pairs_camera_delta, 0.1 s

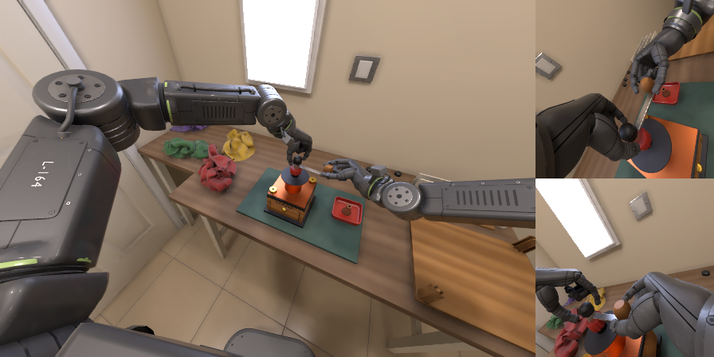R 169 -26 518, -85 -1 52, 41 -64 65, 18, tips 13 18 104, 13 61 105, 5 36 62, -8 34 56, -18 33 50. L 91 -56 537, 0 71 70, -88 33 -34, 22, tips 12 -15 105, 12 -64 106, 5 -36 62, -9 -34 55, -18 -32 50. Base. Camera 575, 0 -71 -70

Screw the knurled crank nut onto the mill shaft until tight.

R: position x=+0 y=+0 z=+0 grip=+1 thumb thumb_x=+0 thumb_y=+0 thumb_z=+0 index index_x=+0 index_y=+0 index_z=+0 middle middle_x=+1 middle_y=+0 middle_z=+0 ring ring_x=-1 ring_y=+0 ring_z=+0 little little_x=+0 little_y=+0 little_z=+0 | L: position x=+1 y=-1 z=+0 rotation rx=+0.1 ry=-23.1 rz=-22.9 grip=+1 thumb thumb_x=+0 thumb_y=+0 thumb_z=+0 index index_x=+0 index_y=+0 index_z=+0 middle middle_x=+0 middle_y=+0 middle_z=+0 ring ring_x=+0 ring_y=+0 ring_z=+0 little little_x=+0 little_y=+0 little_z=+0 | base forward=+0 left=+0 turn_left=+0.0
